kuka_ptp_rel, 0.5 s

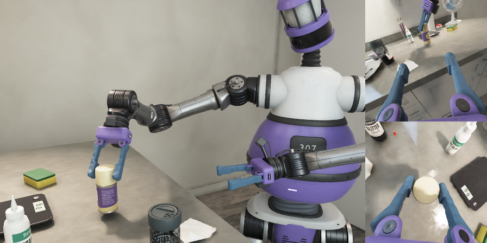R joints 40 63 -18 86 -115 74 2, 593 -535 122, 61 4 -79, 6 -100 0, 52. L joints 80 0 -111 95 -30 -36 -64, 445 -241 84, 45 -89 -11, -89 -45 0, 84. Torso joints 256. Camera 1211 -152 415, -94 -27 -22, -27 96 0

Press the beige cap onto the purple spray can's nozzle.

R: PTP_REL {A1 -0.65, A2 -0.88, A3 -0.62, A4 -2.86, A5 -0.63, A6 -2.15, A7 -1.59}
R: GRIP(38.3)
L: PTP_REL {A1 -0.03, A2 -0.02, A3 0.01, A4 -0.08, A5 -0.02, A6 0.07, A7 0.03}
